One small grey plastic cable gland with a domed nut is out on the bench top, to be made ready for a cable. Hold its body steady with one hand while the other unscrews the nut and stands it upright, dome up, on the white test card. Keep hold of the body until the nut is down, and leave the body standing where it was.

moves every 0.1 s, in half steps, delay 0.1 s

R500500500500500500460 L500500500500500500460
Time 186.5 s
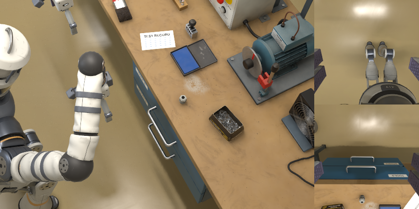C564 R462840415500600500454500589120e452815357 L432833488500600500546500411120e378808511

R504502501502502502460 L507504497500502498460
R510506500505506507460 L516508493501504494460
R523512499511514515500 L532516484502508490500
R535518499518522520460 L550524474501512484460
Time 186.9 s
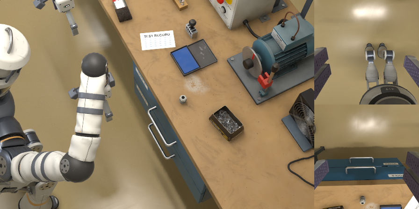C564 R463841415497600502456496590098e452815356 L434834487503600501545499410098e378808510

R547526500523532527460 L569534463503516476465
R559532502527540536469 L587542457502520470500
R567536502532544542500 L598548451503524466500e539526498
R571536501536546542500 L605550447504526464500e549538500
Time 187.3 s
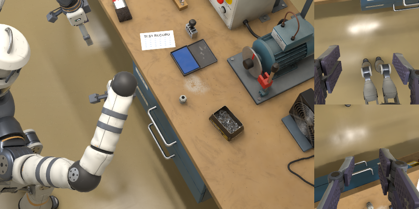C564 R473846416477595523483473595038e456823352 L449842479519598501532495406074e382810509

R571536501536546542500 L608550443504528462500e550540496
R573536501536546542500 L608550445504526462500e545534491
R575536502536548544500 L608550445504526462500e539534490
R575536502536548544500 L606550445504526462500e539536488
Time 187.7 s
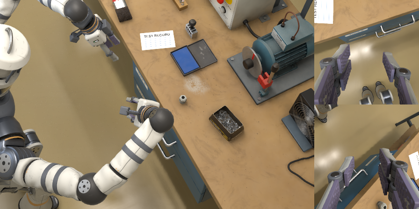C564 R489854416462575555526451583038e461835346 L472852468543590499512493401050e393817507

R573536501534548542500 L606550445504528460500e542542486
R575534504534548542500e508566481 L608550445502528460500e545546483
R575534502536548542500 L603552448502524464500
R577534502536548542500 L596554453503522468500
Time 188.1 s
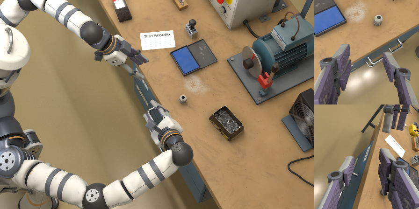C564 R504861417467546582566449555038e463847343 L494863457564577491492495400050e402825503

R571534505534544542500 L584554460503518474500
R563532511531540537500e500580492 L572552468502512480500
R552528515524532530500e498574498 L560550478501508486500
R540524515518526522500e496552497 L544542487500504492500
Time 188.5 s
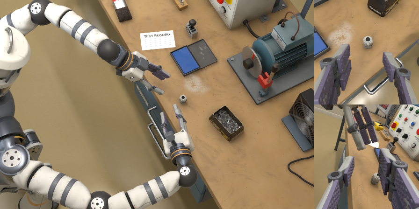C564 R518869418485518597591464521038e463861341 L511874449573566485480500402050e411835495

R523516519512516513500e500532502 L530532494
R508510518507508506500 L517520497
R501506513 L510512500
L504504501
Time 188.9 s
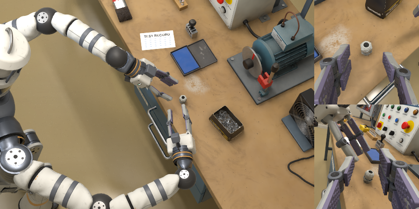C564 R523872421493510599595471510038e463869341 L516880447574565484479500402050e415842491

hold
L500500500
L500500500500500500492
L502504498
L509508498
